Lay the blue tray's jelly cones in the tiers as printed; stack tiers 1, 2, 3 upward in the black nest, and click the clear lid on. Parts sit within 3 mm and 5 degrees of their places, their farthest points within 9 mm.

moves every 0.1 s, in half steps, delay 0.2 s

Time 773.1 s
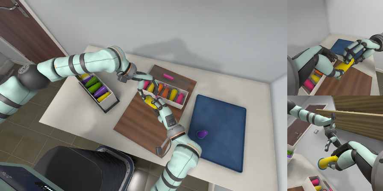C565 R503625297456560567492423563018t512524605i518553606m503554605e495662206 L498620309518579441410488457038t512486605i518436605m504436605e396594316

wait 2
L496496498
hold
R497494499 Lt500498500i500502500m500501500
R497488499 L492502505501502497500t501494499i500503500
R496482498 L485510514502504496500t500498500i500501500e490508506
R494468494502498496500 L473520529506510494500
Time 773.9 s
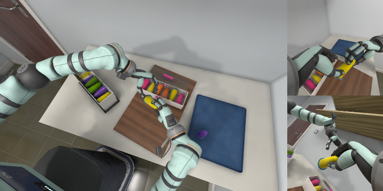C565 R503624297456559567492423563018t512524605i518553606m503554605e495662206 L498620309518579441410489457036t512485605i518437605m504436605e395594316

R490454492504494495500e521484515 L463532543508518490500
R485444488506490491500e527480516 L454540554510522486500
R482438483509488487500e534476512 L450544559511524484500
R481442479509488485500e531476508 L452542555510522486500
R483450480509488487500 L459538548510520489500
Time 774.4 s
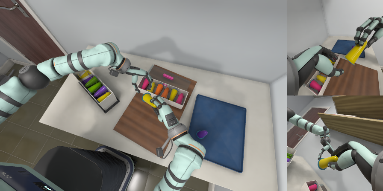C565 R501614295456560567484421560018t512524605i518553606m503554605e502657208 L489628321517581444404500470034t513484605i518437605m504437605e388604320

R486464485506492491500 L470524531506514491500
R492478491506496494500 L482514516504508495500
R494486494 L490504506
R496492498502498499500 L494500502
R497496499500498500500 L496498500500500500500
